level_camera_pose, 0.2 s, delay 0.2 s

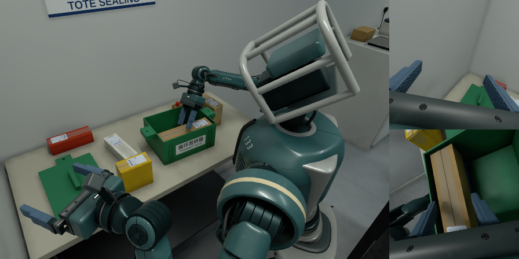R -22 632 876, -29 80 -52, -50 34 80, 60. L -253 405 341, -91 7 40, 41 4 91, 110. Base. Camera 763, 2 60 80, 100 -3 0
R495658469471580448450534580060 L437601335409507540541504591110 B500500500

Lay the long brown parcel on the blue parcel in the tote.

R494653469
